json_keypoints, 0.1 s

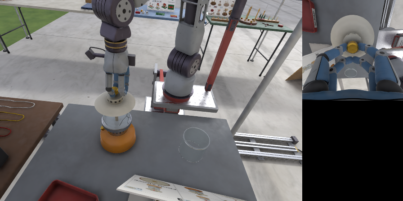R 613 -252 274, 0 0 -100, -100 2 0, 21, tips 18 -18 146, 18 19 146, -18 5 141, -18 -6 141. Base. Camera 1047 -144 623, -75 0 -66, -6 99 8
{"arm": {"points": [613.2, -252.2, 393.7, 633.3, -252.1, 273.6, 591.9, -251.2, 273.8], "thumb": [18.4, -18.3, 146.1], "index": [18.4, 19.0, 146.1], "middle": [-18.4, 5.2, 141.3], "ring": [-18.4, -6.1, 141.3]}, "base": [0.0, 0.0, 0.000]}

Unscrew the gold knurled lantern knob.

{"arm": {"points": [605.8, -253.1, 394.3, 617.2, -247.9, 274.2, 592.9, -257.8, 274.4], "thumb": [18.4, -1.0, 139.0], "index": [18.4, -5.8, 136.2], "middle": [-18.4, -5.1, 136.3], "ring": [-18.4, 4.1, 136.4]}, "base": [0.0, 0.1, 0.000]}
